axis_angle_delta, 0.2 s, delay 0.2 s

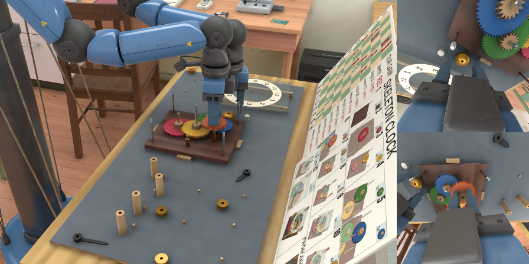R 568 -70 100, 0 0 -100, 17 -98 0, 20. L 567 82 41, -1 0 -100, -94 -34 1, 50. Base. Camera 822 -965 685, -26 79 -56, 95 31 0

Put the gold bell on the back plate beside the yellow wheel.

right position: 0.0 0.0 -0.6; rotation: -0.49 0.87 0.06 0.1; gripper: 0.0
left position: 0.0 0.1 -1.8; rotation: -0.73 -0.68 0.07 0.4
base: 0.0 0.0 0.0
